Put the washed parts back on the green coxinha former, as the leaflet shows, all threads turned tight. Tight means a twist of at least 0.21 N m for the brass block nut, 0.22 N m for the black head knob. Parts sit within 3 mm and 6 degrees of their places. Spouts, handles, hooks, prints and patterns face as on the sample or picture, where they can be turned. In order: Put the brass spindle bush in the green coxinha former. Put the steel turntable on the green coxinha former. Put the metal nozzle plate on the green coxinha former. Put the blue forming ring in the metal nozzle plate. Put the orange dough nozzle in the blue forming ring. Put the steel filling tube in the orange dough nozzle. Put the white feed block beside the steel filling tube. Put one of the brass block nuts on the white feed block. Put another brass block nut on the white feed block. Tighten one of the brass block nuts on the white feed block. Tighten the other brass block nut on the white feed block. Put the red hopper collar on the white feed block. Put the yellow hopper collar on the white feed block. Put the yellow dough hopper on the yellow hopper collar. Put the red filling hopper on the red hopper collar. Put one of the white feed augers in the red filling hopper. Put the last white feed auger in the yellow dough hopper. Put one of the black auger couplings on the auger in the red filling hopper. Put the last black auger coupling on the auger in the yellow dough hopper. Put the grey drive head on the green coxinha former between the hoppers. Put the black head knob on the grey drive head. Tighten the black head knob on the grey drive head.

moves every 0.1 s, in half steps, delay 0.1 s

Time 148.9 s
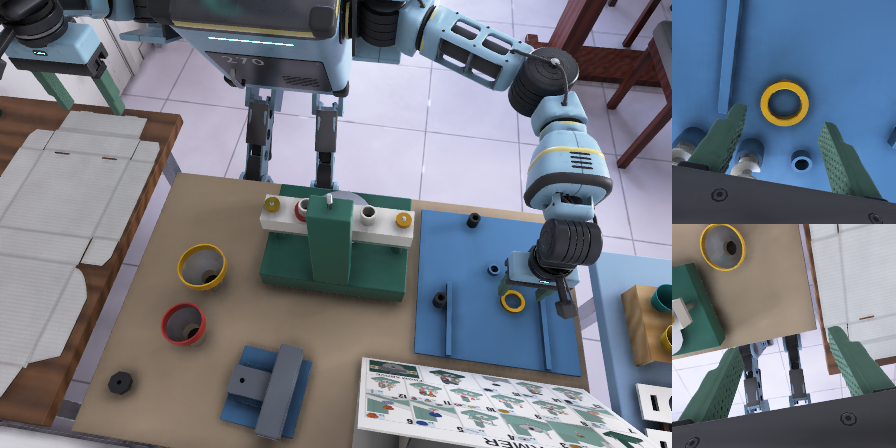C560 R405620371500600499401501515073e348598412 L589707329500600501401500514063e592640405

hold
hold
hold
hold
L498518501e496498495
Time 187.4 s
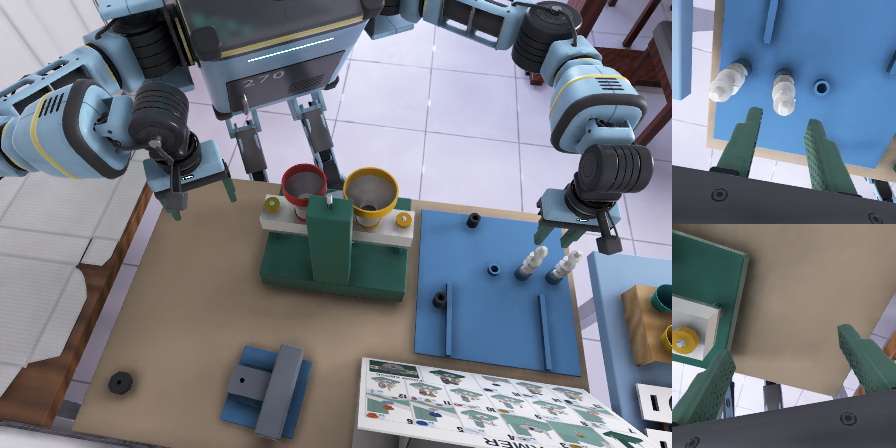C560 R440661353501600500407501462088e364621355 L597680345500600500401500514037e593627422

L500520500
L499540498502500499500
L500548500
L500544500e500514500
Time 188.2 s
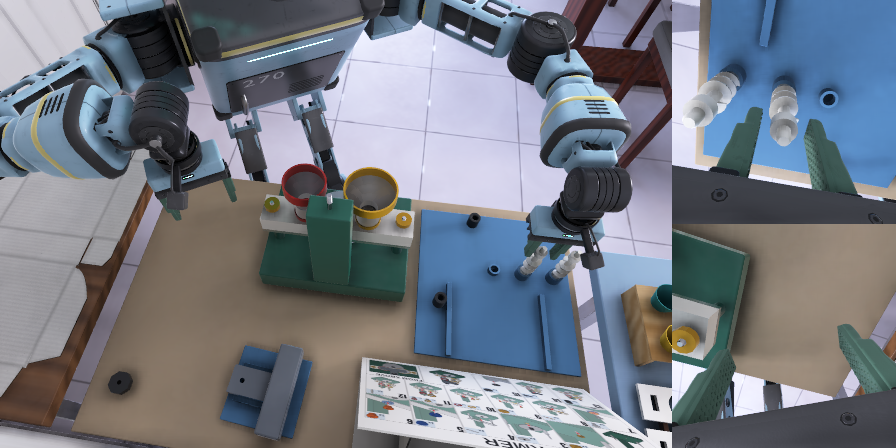C560 R440661353501600500407501462088e364622355 L597692345500600501401500514037e593632421

L500500500
hold
L500500500500500500463
hold
L500500500
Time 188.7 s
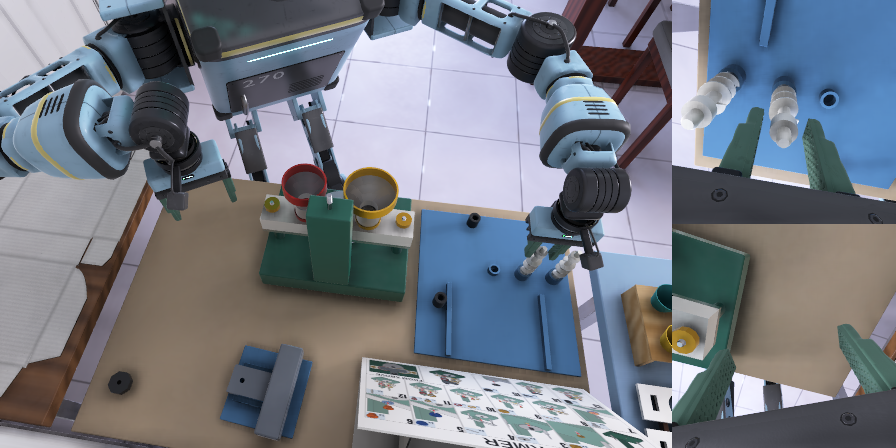C560 R440661353501600500407501462088e364622355 L597692345500600501401500514028e593633421

hold
L500496500
L500470500
L500438500
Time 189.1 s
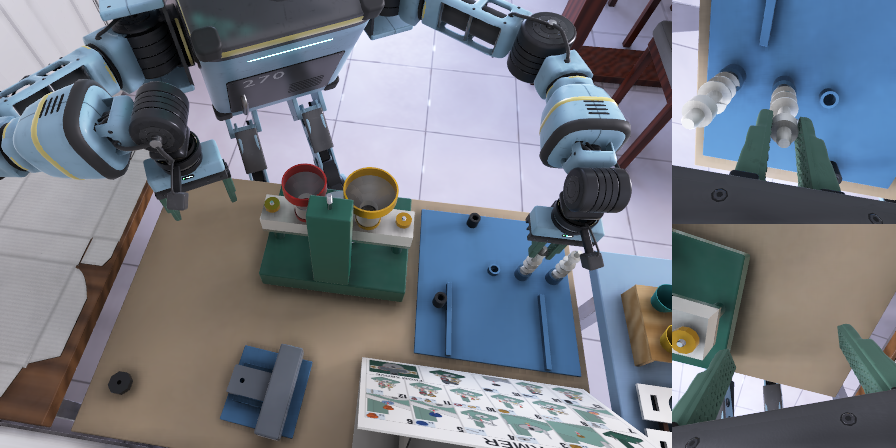C560 R440662353501600500407501462088e364622355 L597692345500600501401500514021e593633421

L496416500
L492410502e496458497
L483404501e495450503
L471402505
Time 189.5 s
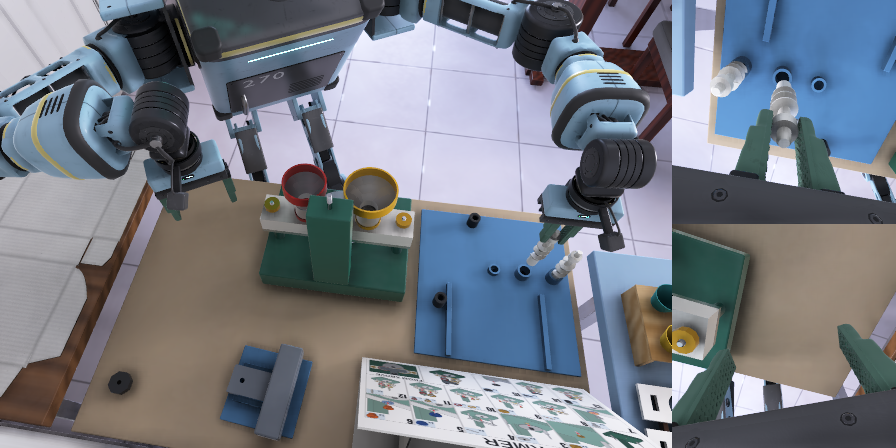C560 R440662353501600500407501462088e364622355 L596674345500600501401500514021e593626421

L459404506
L448412507
L438420509
L427426510e486458498
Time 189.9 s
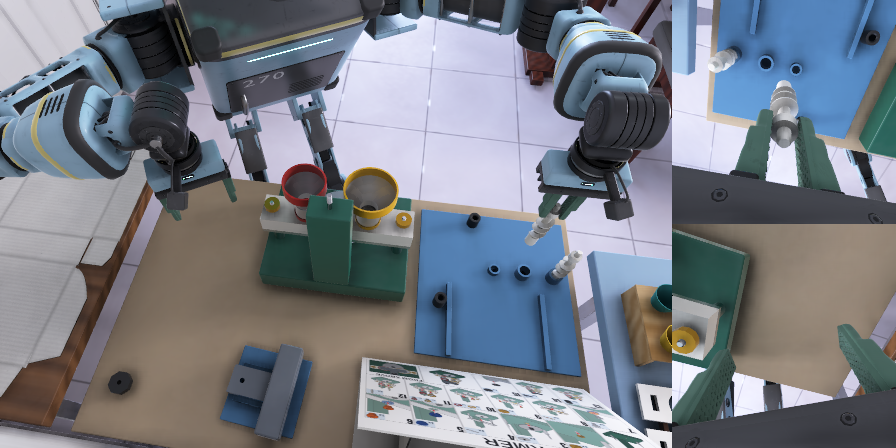C560 R440661353501600500407501462088e364622355 L586654346500600501401500514021e591616421

L419432511
L415438511
L413446512e477458493
L410450511e472454493
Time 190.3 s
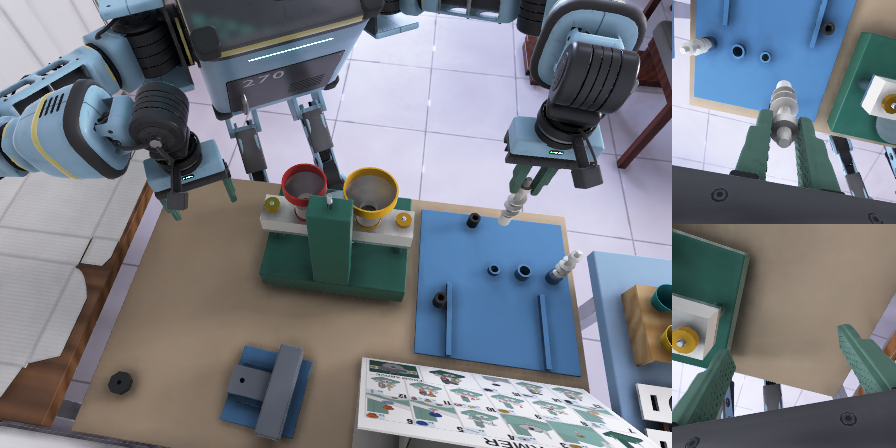C560 R440662353501600500407501462088e364621355 L569640348500600501401500515021e587608420

L408450512e470462488
L407454513e467470482
L406458511e463470482
L404462512e461472483
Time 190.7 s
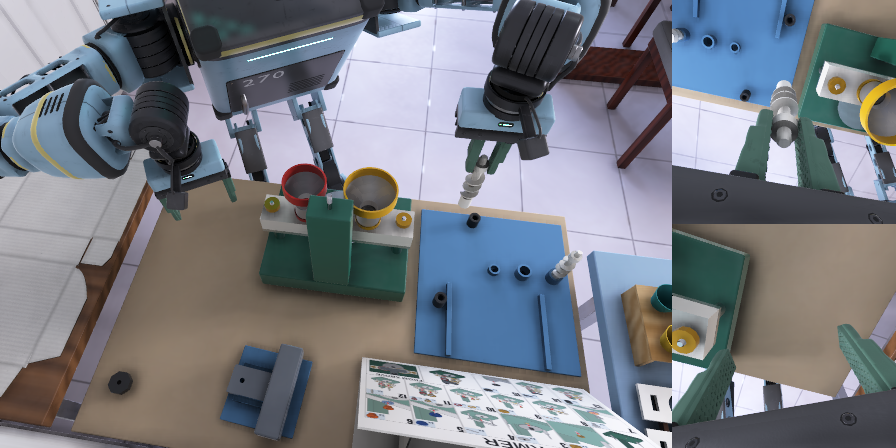C560 R440661353501600500407501462088e364621355 L549630350501600501401500514021e581600417

L402464513e455470479
L402464513
L401470515
L401474515
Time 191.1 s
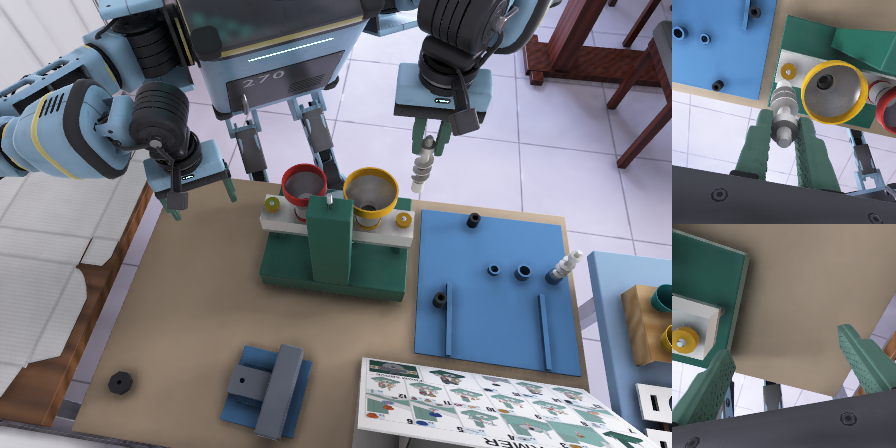C560 R440661353501600500407501462088e364621355 L528622353501600501401501514021e571593412

L399480514
L399486514e441478481
L398496517e441480483
L400508518e443488482
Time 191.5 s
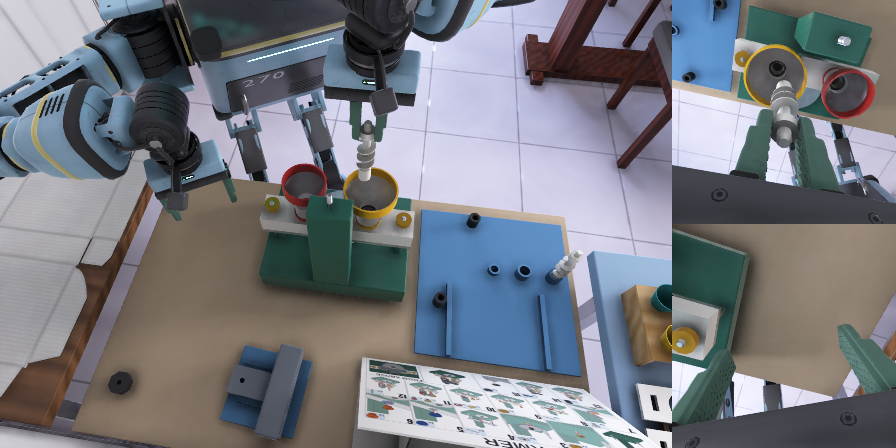C560 R440662353501600500407501462088e364622355 L507618356501600501401501514021e559589408

L407528517
L416550515
L441568510
L466576507
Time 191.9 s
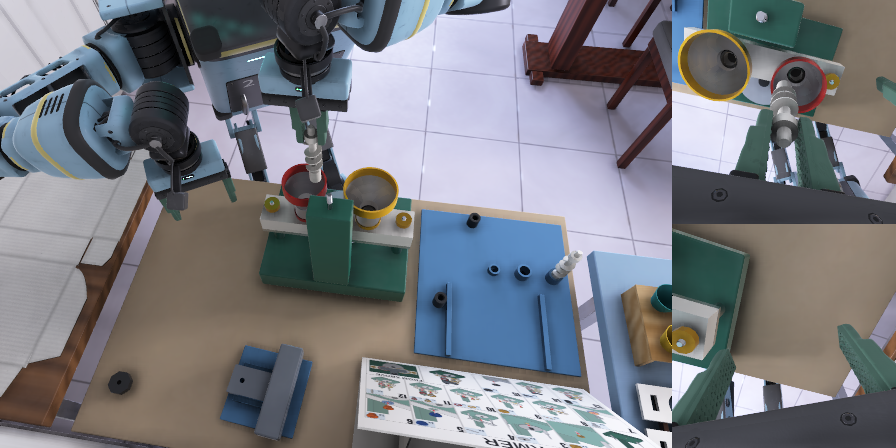C560 R440662353501600500407501462088e364622355 L487626359501600501401501514021e549589403

L484568503e506524489
L494554501
L498528501
L500510500
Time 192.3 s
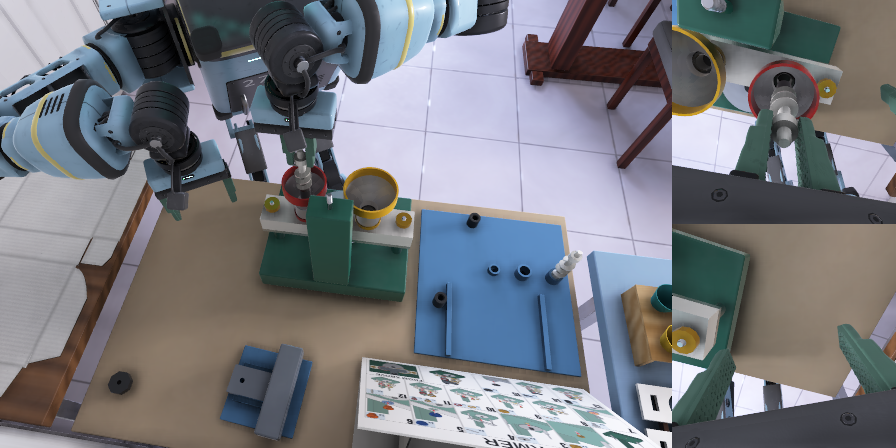C560 R440661353501600500407501462088e364621355 L484639360501600501401501514021e548594400

L500500500
hold
hold
L500504500
L500508500
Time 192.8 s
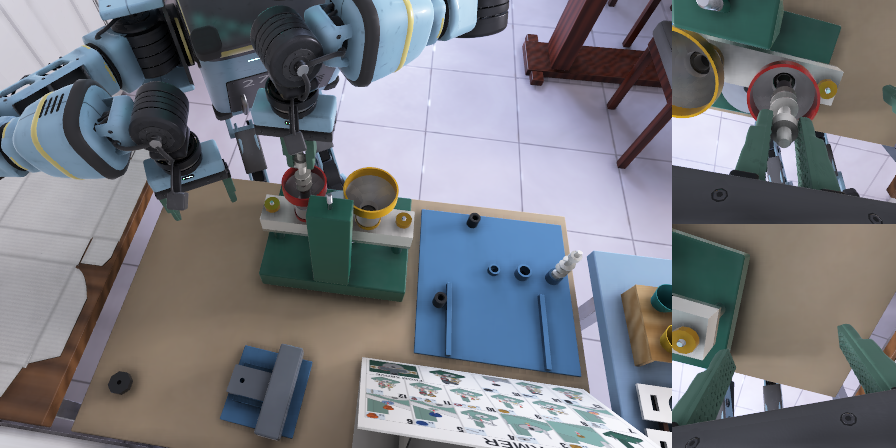C560 R440661353501600500407501462088e364621355 L484639360501600501401500514021e549595400

L502512499
L502512499
L500510500
L500510500
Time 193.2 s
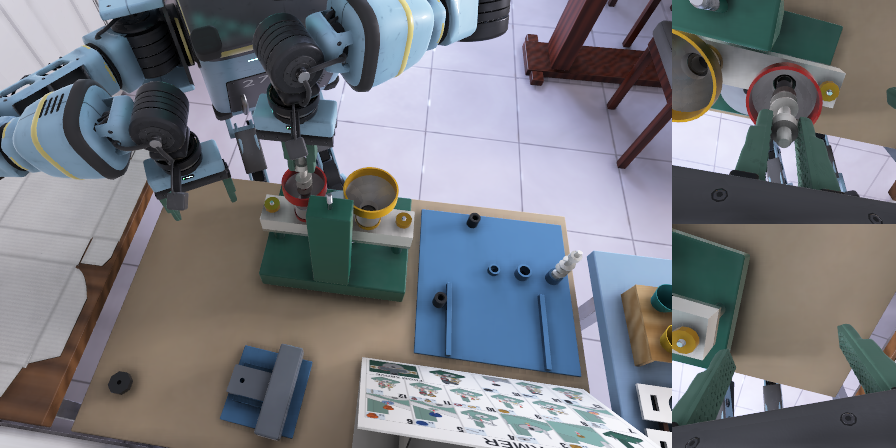C560 R440661353501600500407501462088e364621355 L484642360501600501401500514021e549596400

L500512500
L500512500
L500512500
L500510500
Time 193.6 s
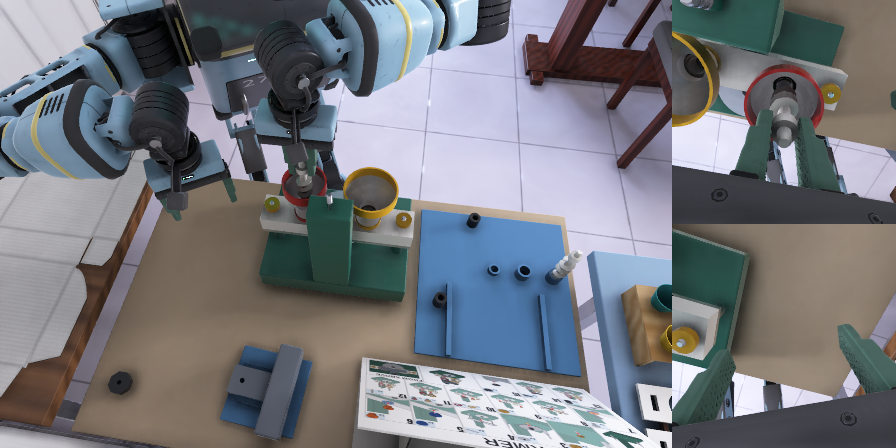C560 R440661353501600500407501462088e364621355 L484644360501600501401501514021e550597399

L500510500
L500512500
L500512500
L500510500
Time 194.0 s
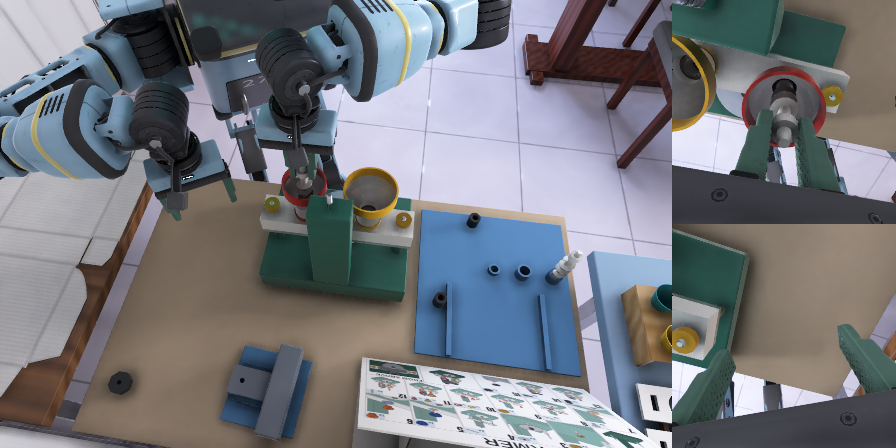C560 R440661353501600500407501462088e364621355 L484647360501600501401500514021e550598399

L500510500
L500512500
L500512500
L500512500
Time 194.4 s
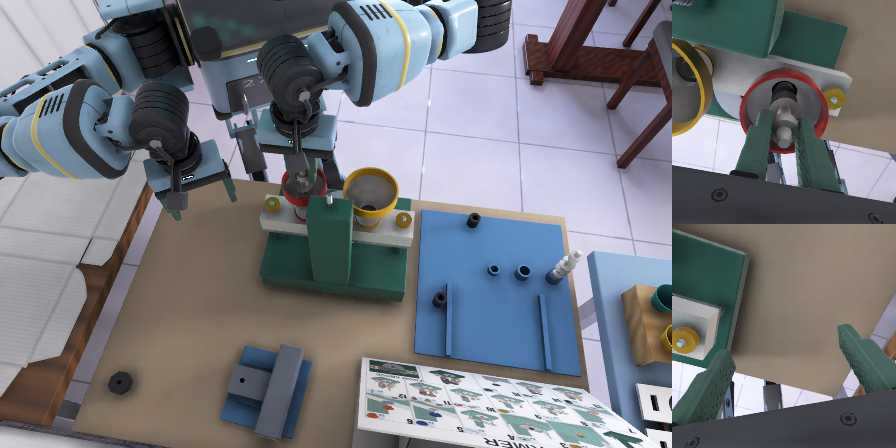C560 R440661353501600500407501462088e364621355 L484649360501600501401501514021e550599398

L500510500
L500510500
L500510500
L500510500
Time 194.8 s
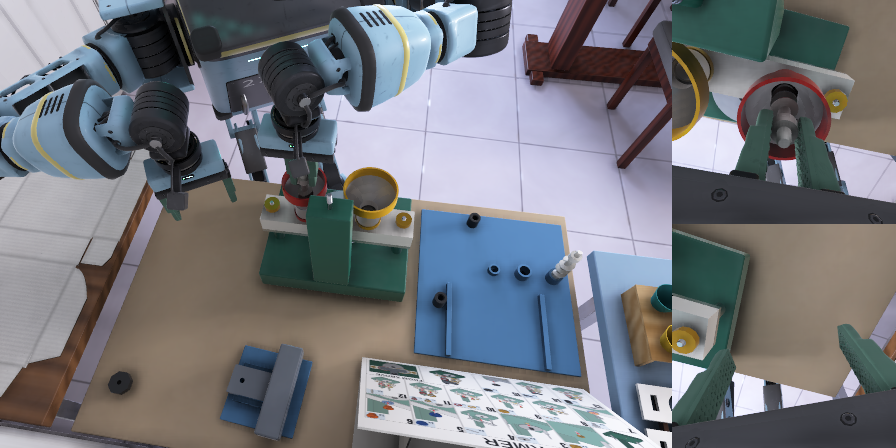C560 R440661353501600500407501462088e364621355 L484652360501600501401500514021e551601398

L500510500
L500500500
hold
hold
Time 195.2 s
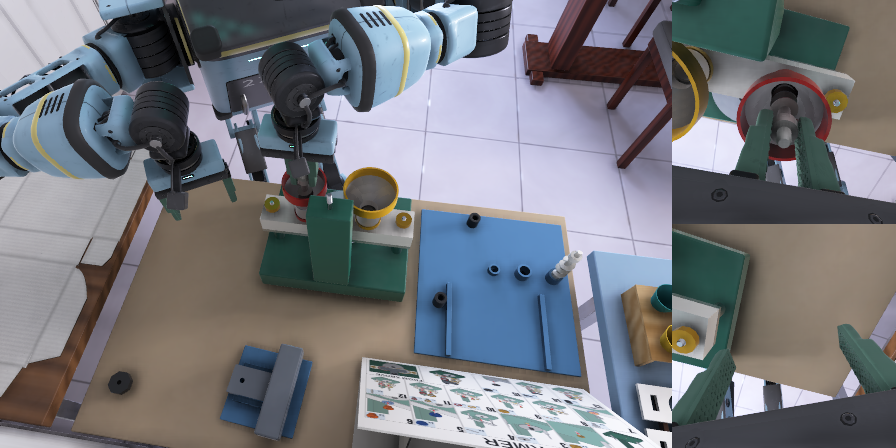C560 R440662353501600500407501462088e364621355 L484652360501600501401500514021e551601398

hold
hold
hold
L500500500500500500516
hold
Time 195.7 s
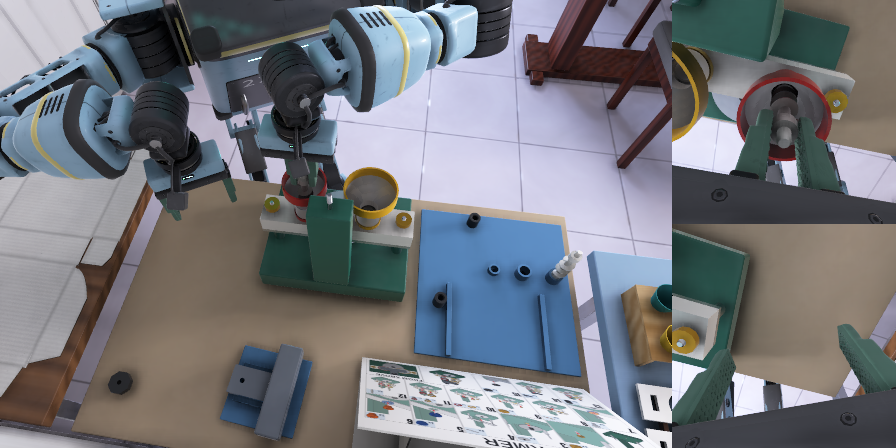C560 R440661353501600500407501462088e364621355 L484652360501600501401500514021e551601398

hold
hold
L500484500
L500456500
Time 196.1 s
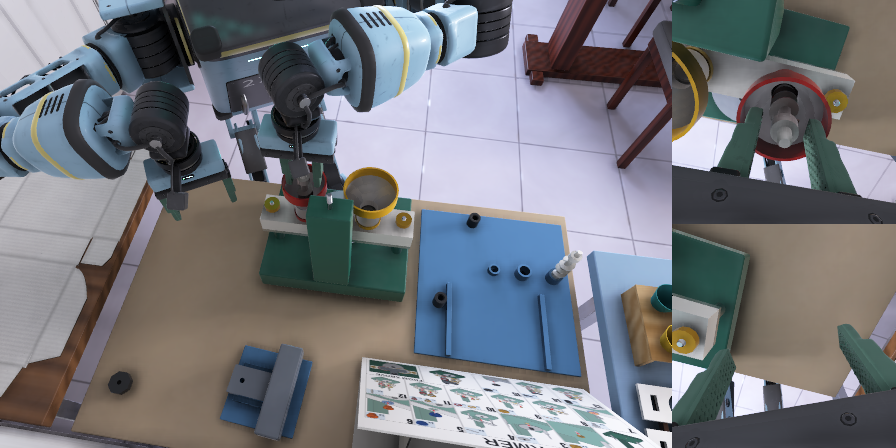C560 R440661353501600500407501462088e364621355 L484651360501600501401501514037e551601398

L514440498
L545446497
L575462491
L596480488e564498528
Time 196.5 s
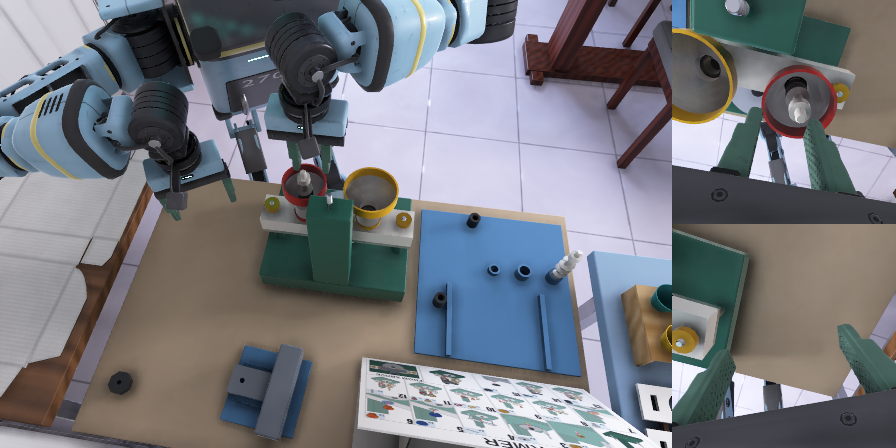C560 R440661353501600500407501462088e364621355 L490640359500600500401500514037e553597400

L604498487e570506531
L605508488e571514533
L604516487e565522529
L603520485e557522528
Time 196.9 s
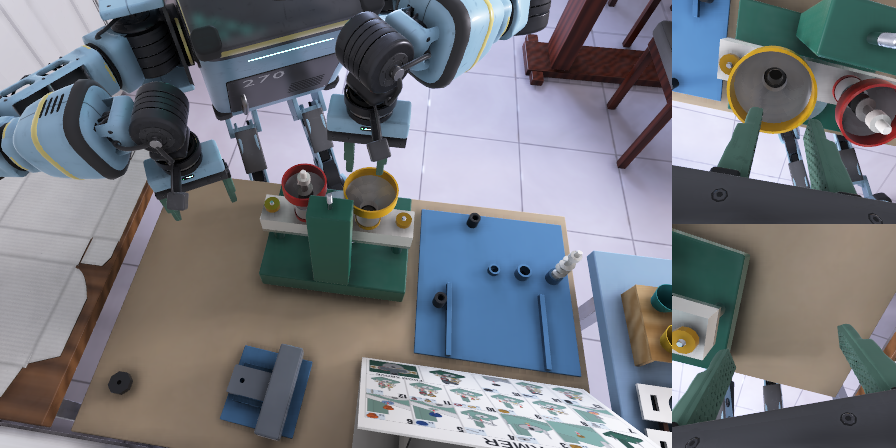C560 R440662353501600500407501462088e364622355 L512640357500600501401500514037e567598407

L601526486e554522530
L601530484
L601532484
L600534482
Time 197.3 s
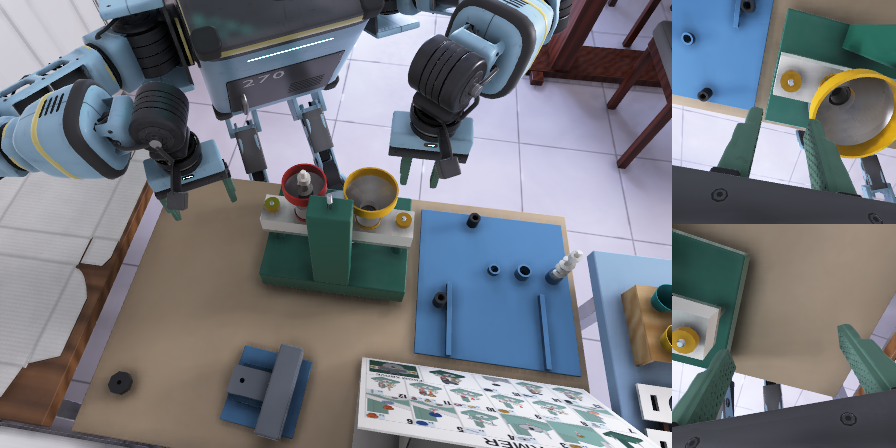C560 R440661353501600500407501462088e364621355 L534646354500600501401500514037e579604413

L598534483
L596536484e531524523
L596538484e526518523
L598538483
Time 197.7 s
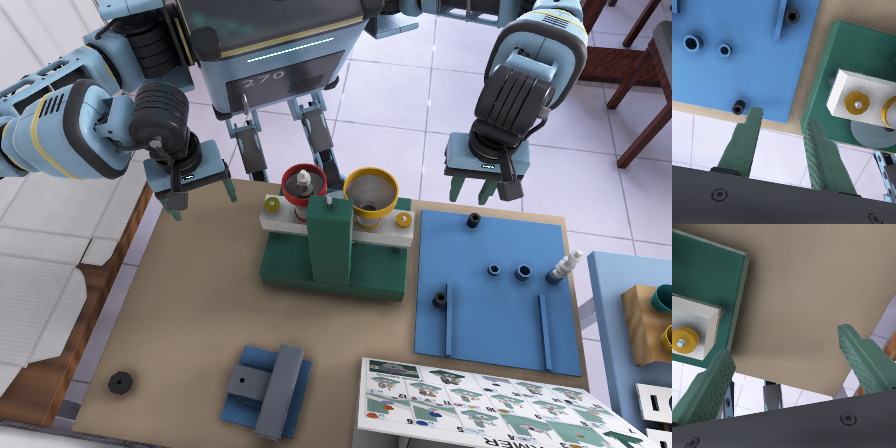C560 R440662353501600500407501462088e364622355 L555653351500600501401500515037e587610419

L599538485
L598538483
L596538484
L597536485
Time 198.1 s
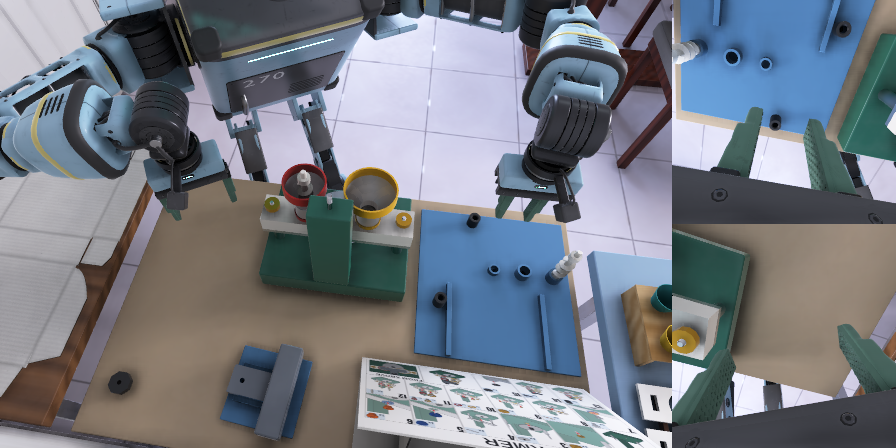C560 R440661353501600500407501462088e364622355 L576662347500600501401500515037e591615422

L599536485e502518499
L598538483e495514489
L593538483
L588542485
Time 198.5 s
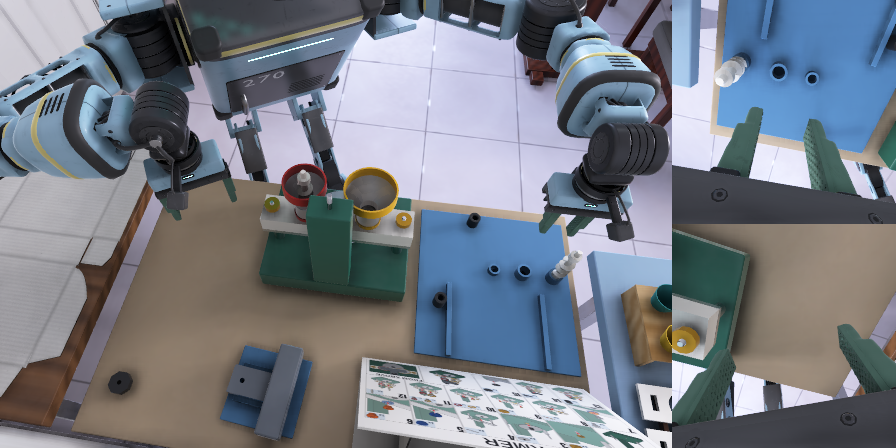C560 R440661353501600499407501462088e364621355 L597669344499600501401499514037e592619421

L576544489
L557544491
L532534494
L514516496
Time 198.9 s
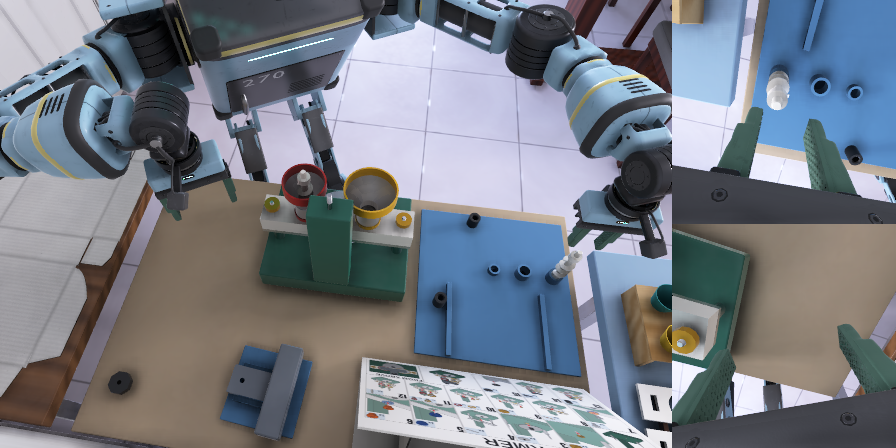C560 R440662353501600500407501462088e364621355 L612679342499600501401499514037e588625415

hold
hold
hold
L499520498
L499538498
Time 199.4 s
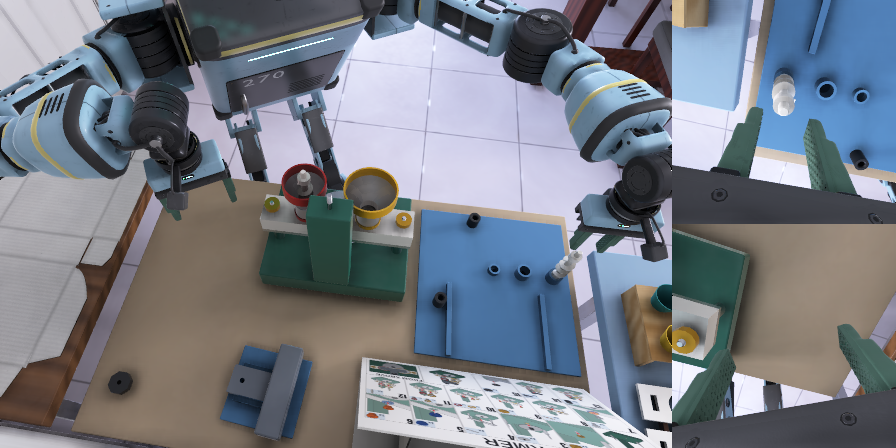C560 R440661353501600500407501462088e364621355 L613680342500600501401500515037e587626414

L500546500
L500544500
L500538500
L500528500
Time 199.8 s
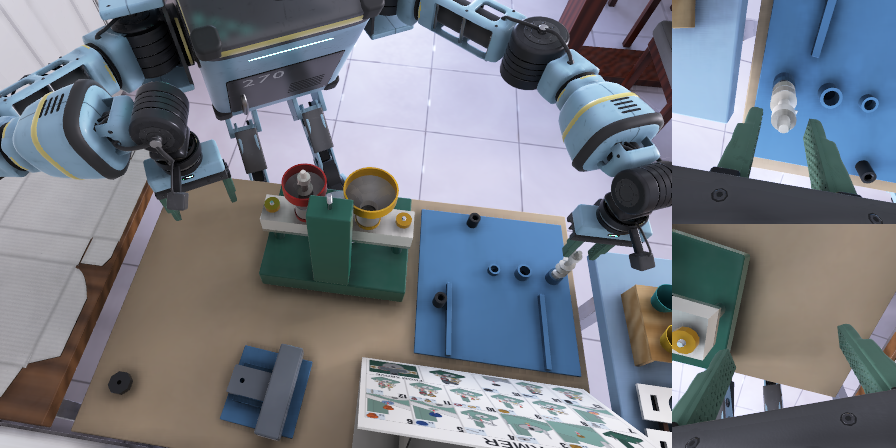C560 R440661353501600500407501462088e364621355 L613689342500600501401500514037e587631414

L500514500
hold
hold
L500500500
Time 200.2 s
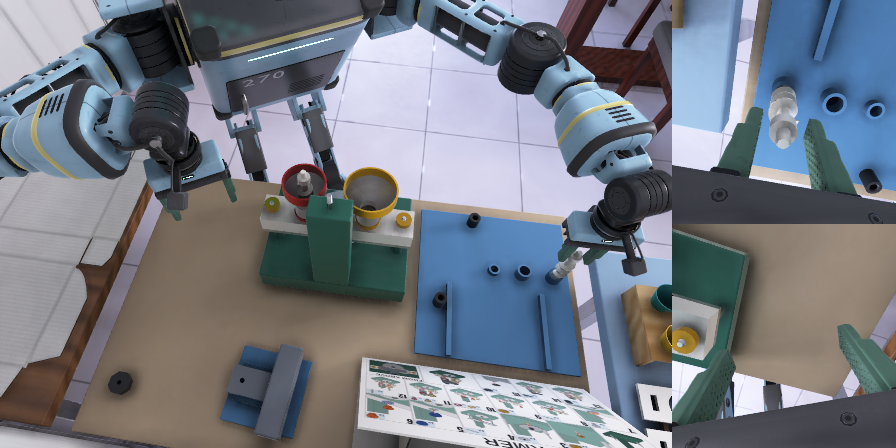C560 R440661353501600500407501462088e364621355 L613692342500600501401500514037e587633414

L500500500500500500463
hold
hold
hold
L500494500
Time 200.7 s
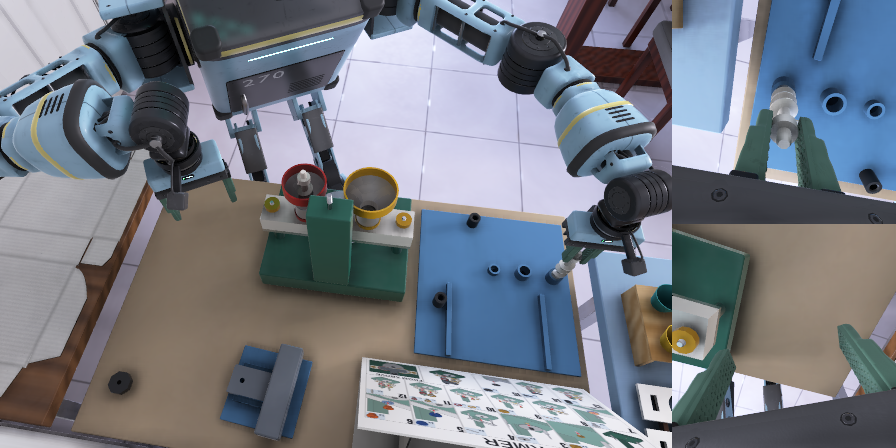C560 R440661353501600500407501462088e364621355 L613692342500600501401500514021e587633414

L500470500
L500440500
L496416500e499452503
L487406501
